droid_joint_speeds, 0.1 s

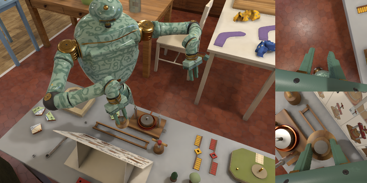R joints 85 34 -69 114 103 -118 96, 528 -112 149, 32 8 -94, 28 -96 1, 39. L joints 85 78 -59 126 114 -112 94, 473 373 202, 34 8 -94, 22 -98 0, 30. Torso joints 228. Base. Camera 1106 -293 1008, -61 29 -73, 44 90 -1

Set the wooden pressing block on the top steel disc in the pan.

[0.05, -0.70, -0.16, -0.53, -0.22, 0.08, -0.21, 0.73, 0.00, 0.00, 0.00, 0.00, 0.00, 0.00, 0.00, 0.73, 0.000, 0.000, 0.000, 0.00]
